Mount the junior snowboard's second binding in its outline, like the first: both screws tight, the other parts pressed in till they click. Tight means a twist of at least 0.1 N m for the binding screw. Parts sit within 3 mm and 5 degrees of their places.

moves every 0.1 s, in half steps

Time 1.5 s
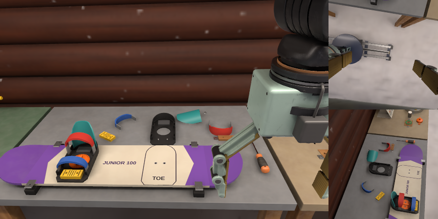C531 R552593324500600500600500496176e463436297

R500500500500500500474
R496504511
R491508527498498501500
R483516556500496503500
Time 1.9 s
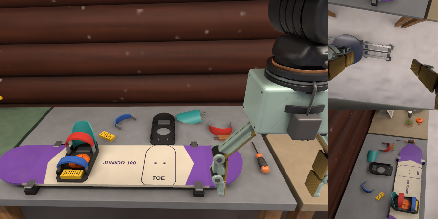C531 R551594328500600499600500496159e463436298

R475524579498496504500
R468530600498496504500
R464534614499494506500
R463536619499492506500
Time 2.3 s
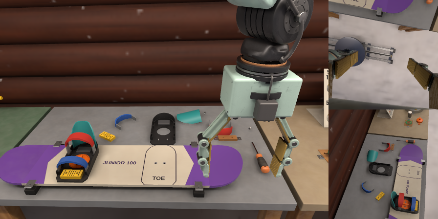C531 R544600348497600497600503500150e466439308

R463540619501494504500
R461540620501494504500
R462540618501496504500
R463542619502496503500
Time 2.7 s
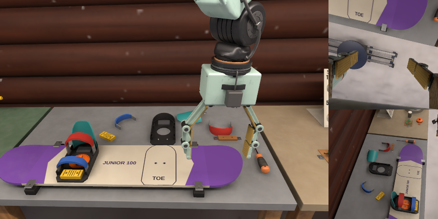C531 R536608373495600493600505503150e470444324

R463544619502496503500
R462544618
R463544619504498502500
R463544616504498502500
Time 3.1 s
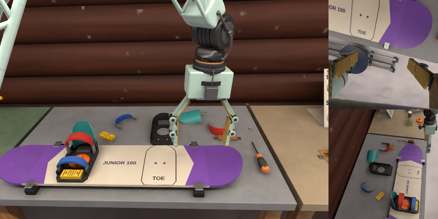C531 R528617396494599491600506505150e473451341

R463544616
R464548618
R464548618504500499500
R465548615
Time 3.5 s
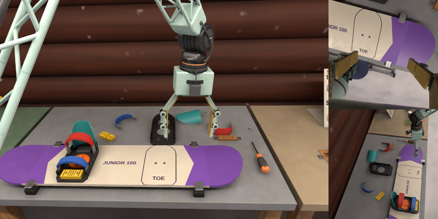C531 R521627420494599491600506506150e474460358

R464550618
R465550615506502498500
R466552617508504497500
R465552615508504497500
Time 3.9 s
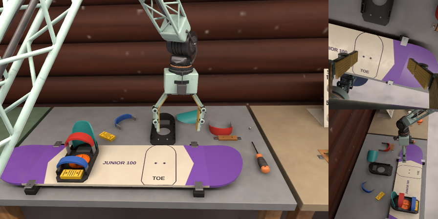C531 R513637444496600491600505504150e472471376

R466552617508504497500
R466552617508504497500
R465554615509504496500
R466554614510506497500
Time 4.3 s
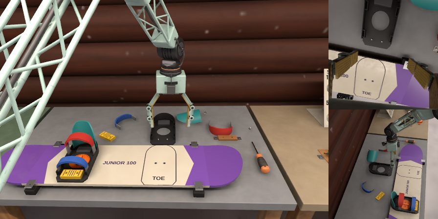C531 R505648467498600493600502501150e469484392

R466556614510506497500
R468554610510506497500
R469552602510506497500
R476542584510504497500
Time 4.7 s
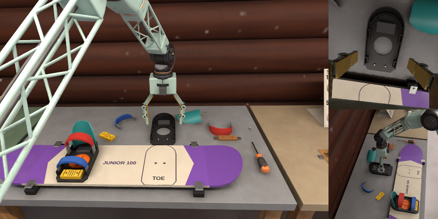C531 R498658489499600496600501497150e465498406

R485532562510502497500
R492516536509502498500
R499506516
hold
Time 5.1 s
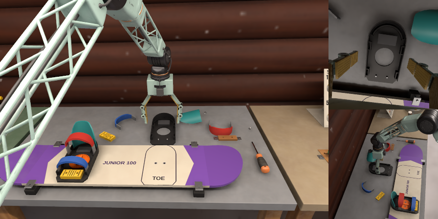C531 R497662495500600499600500496150e463504410

hold
hold
hold
R506514501
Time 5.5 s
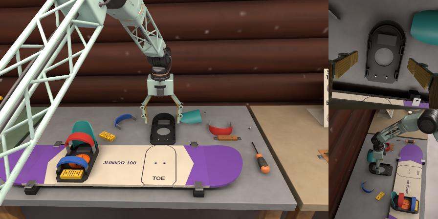C531 R497662495500600500600500496150e463503410

R507530500
R507546500
R503548500503500500500
R500538500
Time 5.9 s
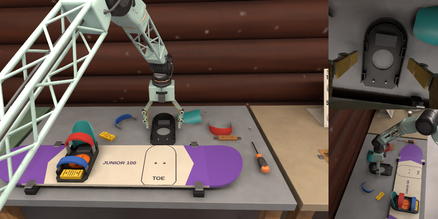C531 R498671495500600501600500496150e465508412

R500526500
R500510500
hold
hold
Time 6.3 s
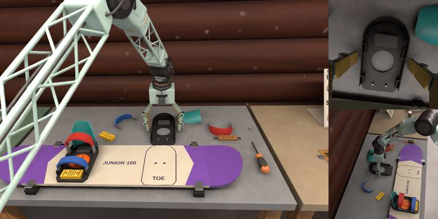C531 R498673495500600501600500496150e466509413

R499500498500500500463
hold
R500500500
hold
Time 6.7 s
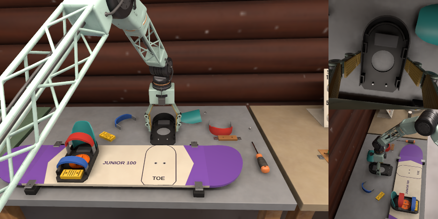C531 R498673495500600501600500496124e465509413

hold
hold
R500498500
R500488500
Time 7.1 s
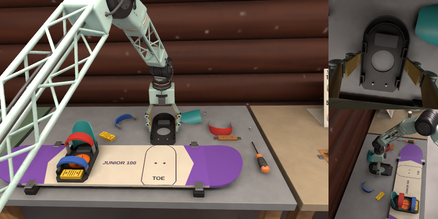C531 R498673495500600501600500496124e465509413

R500474500
R500454500
R500444500
R500448500
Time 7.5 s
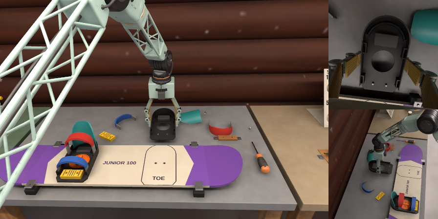C531 R498664495500600501600500496124e464504410

R500464500
R500480500
hold
hold
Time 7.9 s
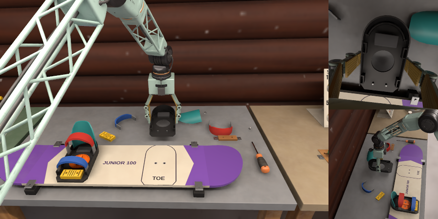C531 R498660495500600501600500496124e464502409

hold
hold
R500492480
R498484458
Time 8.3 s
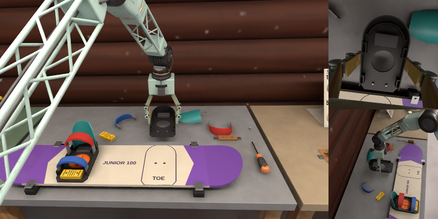C531 R498660494500600501600500496124e464501408

R496472425
R494466404500498500500
R493466382
R493468372
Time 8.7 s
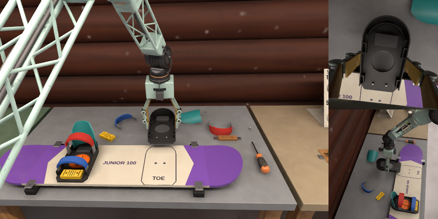C531 R497654472501600504600499497124e463486397

R493478366
R493484366
R493494366494502502500
R493502369
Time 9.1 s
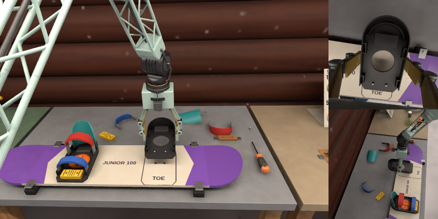C531 R496651445501600504600500496124e463472382

R493516382494502502500
R493528402
R496542442
R499548478
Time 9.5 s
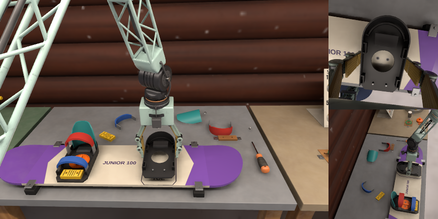C531 R495658428500600503600500495124e466469376

R500532500
hold
R500496500
hold
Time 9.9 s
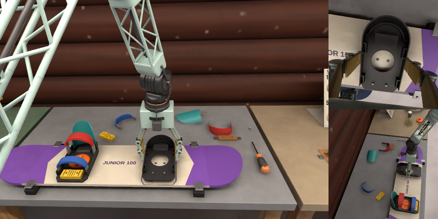C531 R494661428500600501600500496124e468472379

R500502500
R500508500
R501516502500502500500
R500514500
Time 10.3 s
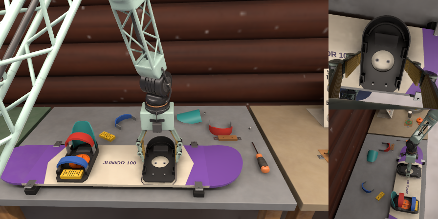C531 R495663428500600501600500495124e468473381

R500508500500500500518
hold
hold
hold
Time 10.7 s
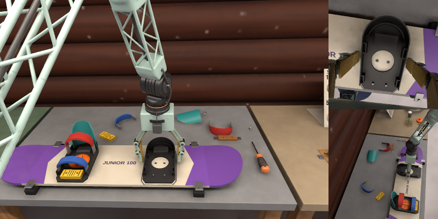C531 R495664428500600501600500495142e469474381

hold
hold
R500482500
R504462499500502500460
R523440497500502500460
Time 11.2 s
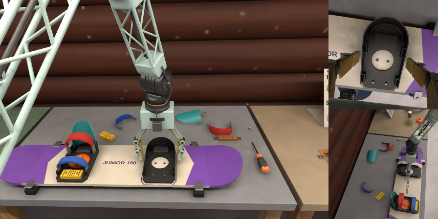C531 R495660428500600501600500495142e468471379

R548436496503502500460
R582450492507504502460
R611470491508506504460
R627486491510506503460
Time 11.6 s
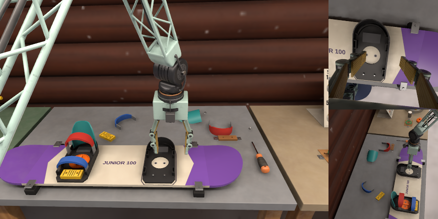C531 R510650427499600505600502492101e474467369

R628490490510504503460
R627488488510504500460
R631492490512504499473
R628496490513502497500
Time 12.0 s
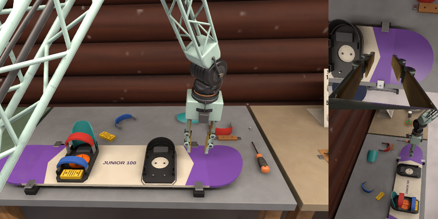C531 R536647425496599512599505490050e489471362

R630500489514502495500
R628502490514502495500
R628504490514500495500
R628508490514498495500
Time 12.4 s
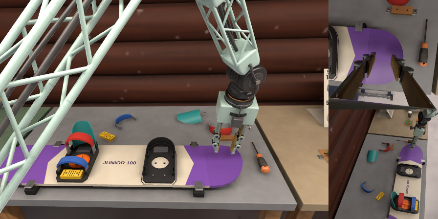C531 R562647423497598520599505490050e504477356

R627510491514498492500
R627514491516498491500
R624518491516498491500
R615528492514498492500
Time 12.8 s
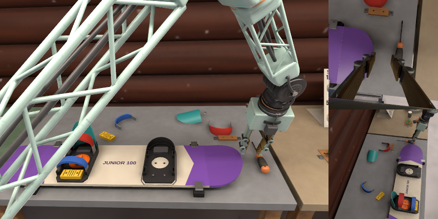C531 R588650421499596529600503493050e518487350

R594538494511498491500
R556544497
R521544501505502494500
R501528502
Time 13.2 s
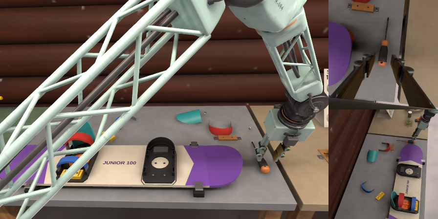C531 R602658420500594534600502494050e528496349

R497512500
hold
hold
hold
